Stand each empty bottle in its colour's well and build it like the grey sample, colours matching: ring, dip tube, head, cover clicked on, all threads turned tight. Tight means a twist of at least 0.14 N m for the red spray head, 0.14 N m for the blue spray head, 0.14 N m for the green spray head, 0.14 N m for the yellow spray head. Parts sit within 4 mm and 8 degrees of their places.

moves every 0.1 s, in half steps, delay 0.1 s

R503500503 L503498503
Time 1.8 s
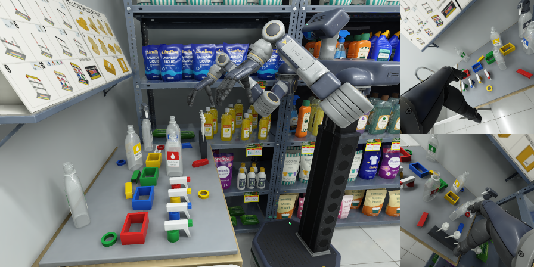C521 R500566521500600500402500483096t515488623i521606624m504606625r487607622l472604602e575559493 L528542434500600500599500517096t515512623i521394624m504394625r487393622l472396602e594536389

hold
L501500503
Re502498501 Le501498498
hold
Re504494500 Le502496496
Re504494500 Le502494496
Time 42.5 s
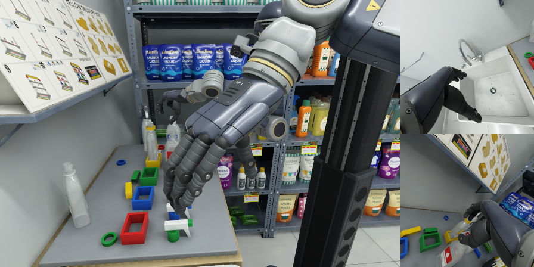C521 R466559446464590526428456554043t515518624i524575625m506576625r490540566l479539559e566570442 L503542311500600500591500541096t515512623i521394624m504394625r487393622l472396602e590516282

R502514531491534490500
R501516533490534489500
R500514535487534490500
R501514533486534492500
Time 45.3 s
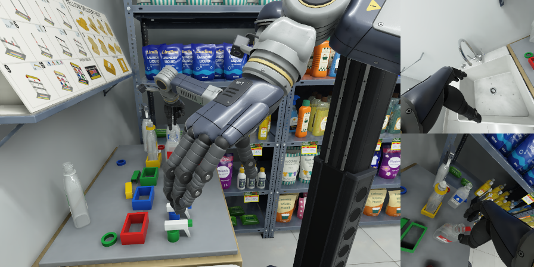C521 R467576469500600500506500600041t515519625i524574625m506575625r490540566l479539559e531548404 L503542311500600500591500541096t515512623i521394624m504394625r487393622l472396602e590516282

R504530502t500505500i500495500m500496500
R501518503t499504500i500495500m500496500
R501508503t499504500i500495500m500496500
R502504501t500505500i500495500m500496500
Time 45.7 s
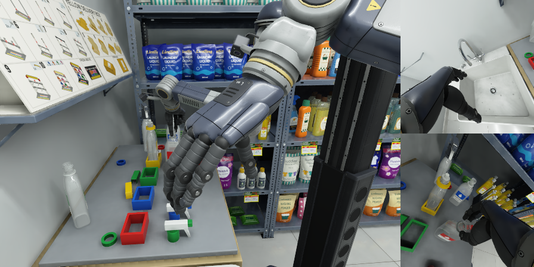C521 R467583468500600500505500600027t515526625i524567625m506569625r490540566l479539559e534550405 L503542311500600500591500541096t515512623i521394624m504394625r487393622l472396602e590516282

Rt500505500i500495500m500496501
Rt500499500i499500500m500496501
Rm500495500
R501500503t501506498i499496499m500499499r500500499
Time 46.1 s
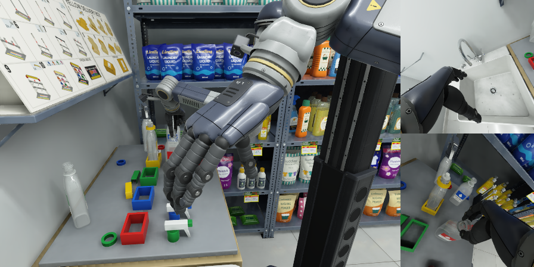C521 R467583468500600500505500600022t515527625i524564626m506565626r490540566l479539559e534551405 L503542311500600500591500541096t515512623i521394624m504394625r487393622l472396602e590516282

Rt501513497i500494499m500499498r500500497l500500498
R501498503t501509498i500496499m500500499
R502482501500496500500t501509498i499495499m500498499r500500497l501500497
R503462499500492500500m500496499r500500497
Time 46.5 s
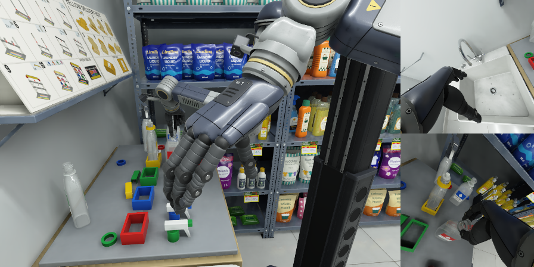C521 R467584468500600500505500600021t515529624i524564626m506565625r490540564l479539558e534551405 L503542311500600500591500541096t515512623i521394624m504394625r487393622l472396602e590516282

R501450487500482500500t501509498i499494498l501501498
R500444474500472500500r500500497l500500498
R500446461500466500500t501510498l500500498
R498452449500464500500t502511497i499493498r500501497l500500498e520490478
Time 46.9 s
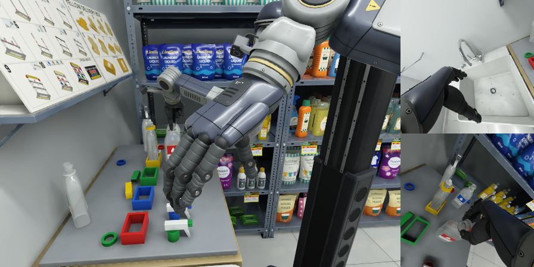C521 R467574465500600500492500600021t515529624i524564626m507565625r490540561l479540555e535549403 L503542311500600500591500541096t515512623i521394624m504394625r487393622l472396602e590516282

R496458439500464500500t502513497m499496498r500501497l500501498
R495466435498464499500m499495498l500501498
R494474432498464499500i499492498r500501498
R494478432499464502500l500501499
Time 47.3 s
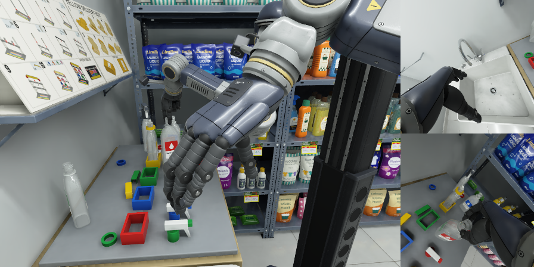C521 R466565452500600500465500594020t515529624i524564625m506565625r490541558l478540552e540548399 L503542311500600500591500541096t515512623i521394624m504394625r487393622l472396602e590516282

R493482430499464502500t502511497i499493498m500496498r500501499l500501499
R491486429500464500500t501509498i499494498m500497499r500501499l500501499
R490490428498464499500
R489494430498464499500
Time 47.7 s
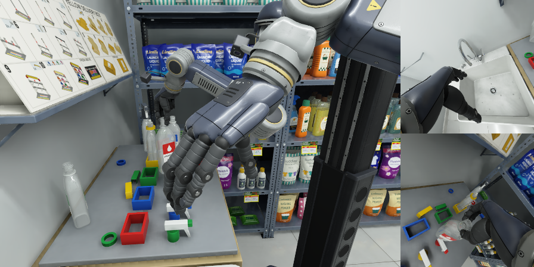C521 R464561436500600500441500581020t515529624i524564626m506565625r490542556l478541551e546548398 L503542311500600500591500541096t515512623i521394624m504394625r487393622l472396602e590516282

R487496429500462500500e513494490
R484498430500462500500e511492490
R484500430498464499500
R483504429498464499500
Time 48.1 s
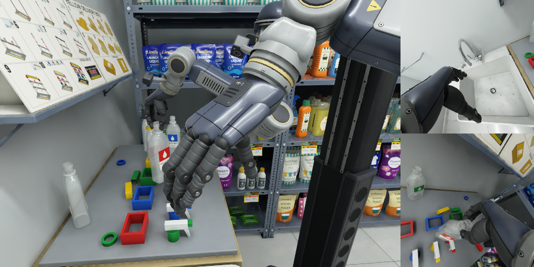C521 R461560420501600500421500561020t515529625i524564625m506565625r490542556l478542551e549547396 L503542311500600500591500541096t515512623i521394624m504394625r487393622l472396602e590516282

R479506432499464502500
R478508434499464502500
R478512434500464500500
R476514435498464499500t502510498i499493499
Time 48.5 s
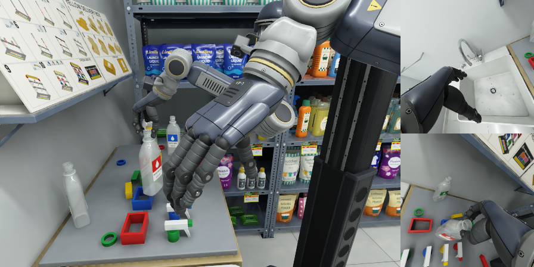C521 R456561404501600500407501537020t515529625i524564625m506565625r490542556l478542551e549547395 L503542311500600500591500541096t515512623i521394624m504394625r487393622l472396602e590516282

R473518436498464499500t502511497
R471518440499464502500t502512497i498492498m500496499
R474520450499468502500m500495498e485492496
R476522459497474501500t502512497i498491497
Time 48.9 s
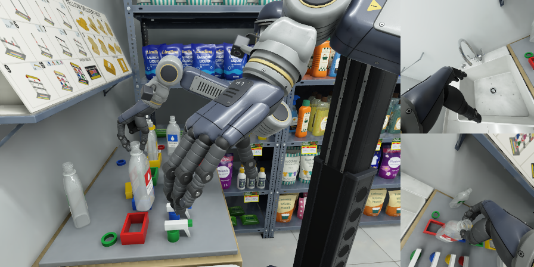C521 R450565389501600501401501510020t515529624i524564626m506565625r490542556l478542551e546546395 L503542311500600500591500541096t515512623i521394624m504394625r487393622l472396602e590516282

R482522471498478499500
R489520484500484500500
R495510496499492502500t502511497i499493498m500497499
R499502502t502509498i499494498m500498499
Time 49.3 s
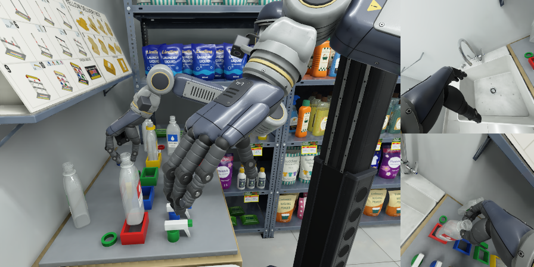C521 R446570382502600501400502493020t515529625i523564626m506564625r490542556l478542551e544545395 L503542311500600500591500541096t515512623i521394624m504394625r487393622l472396602e590516282

hold
hold
R504504506496500500500i499493498
R504510506494502499500
